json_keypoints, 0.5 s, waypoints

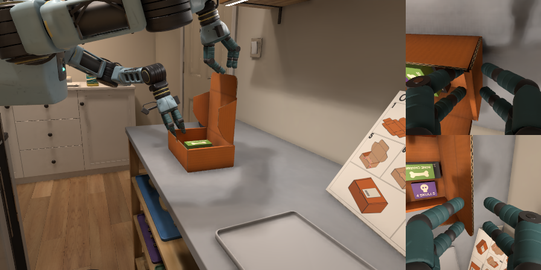R 578 -96 302, 41 -1 -91, 91 -3 41, 24, tips 18 -19 131, 19 21 131, -19 21 131, -19 -21 131. L 472 49 62, 32 -24 -92, 11 97 -22, 18, tips 18 17 131, 19 -17 131, -19 -17 131, -19 17 131. Base. Camera 175 -873 335, 38 88 -28, 92 -39 3
{"right": {"points": [529.8, -94.8, 411.6, 558.6, -95.8, 293.1, 598.4, -97.1, 310.7], "thumb": [18.5, -19.0, 131.5], "index": [18.6, 20.7, 131.0], "middle": [-18.6, 20.6, 131.2], "ring": [-18.6, -20.5, 131.2]}, "left": {"points": [433.2, 77.7, 172.2, 473.9, 67.4, 58.1, 469.6, 30.3, 66.4], "thumb": [18.2, 17.3, 130.7], "index": [18.6, -17.2, 130.8], "middle": [-18.6, -17.4, 130.8], "ring": [-18.6, 16.7, 130.8]}, "base": [0.0, 0.0, 0.000]}

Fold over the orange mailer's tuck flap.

{"right": {"points": [537.2, -94.1, 352.9, 572.3, -95.5, 237.4, 596.6, -96.4, 247.8], "thumb": [18.4, -10.5, 131.5], "index": [18.6, 11.9, 131.0], "middle": [-18.6, 11.7, 131.2], "ring": [-18.6, -11.7, 131.2]}, "left": {"points": [434.3, 77.5, 168.6, 474.4, 58.2, 56.7, 472.2, 38.8, 61.1], "thumb": [18.2, 8.7, 131.0], "index": [18.6, -10.2, 131.1], "middle": [-18.6, -8.9, 131.0], "ring": [-18.6, 9.4, 131.1]}, "base": [0.0, 0.1, -0.001]}
